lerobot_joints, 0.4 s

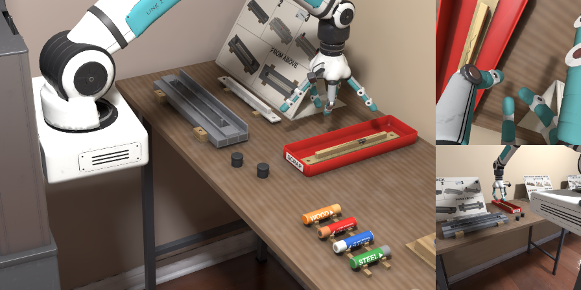R joints -10 52 73 0 55 -59, 708 112 958, 0 0 -100, 36 93 0, 30, tips 0 -23 147, 111 -36 131, 13 18 146, -14 19 147, -112 -36 129. Torso joints 755. Camera -212 -1262 1812, 35 78 -51, 92 -40 2
{"j1.pos": -9.7, "j2.pos": 51.6, "j3.pos": 73.2, "j4.pos": 0.0, "j5.pos": 55.0, "j6.pos": -59.1, "grip.pos": 19, "thumb_x.pos": 0.0, "thumb_y.pos": -23.3, "thumb_z.pos": 146.9, "index_x.pos": 111.5, "index_y.pos": -35.9, "index_z.pos": 130.5, "middle_x.pos": 13.3, "middle_y.pos": 18.3, "middle_z.pos": 146.3, "ring_x.pos": -13.9, "ring_y.pos": 19.0, "ring_z.pos": 146.7, "little_x.pos": -112.4, "little_y.pos": -36.4, "little_z.pos": 129.3, "t1.pos": 755.0}

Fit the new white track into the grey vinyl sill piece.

{"j1.pos": -16.3, "j2.pos": 48.9, "j3.pos": 78.2, "j4.pos": 0.4, "j5.pos": 52.9, "j6.pos": -35.3, "grip.pos": 19, "thumb_x.pos": 0.0, "thumb_y.pos": -23.0, "thumb_z.pos": 146.1, "index_x.pos": 113.7, "index_y.pos": -37.2, "index_z.pos": 128.1, "middle_x.pos": 13.5, "middle_y.pos": 18.3, "middle_z.pos": 145.8, "ring_x.pos": -13.8, "ring_y.pos": 18.7, "ring_z.pos": 146.0, "little_x.pos": -111.9, "little_y.pos": -36.5, "little_z.pos": 129.8, "t1.pos": 755.0}
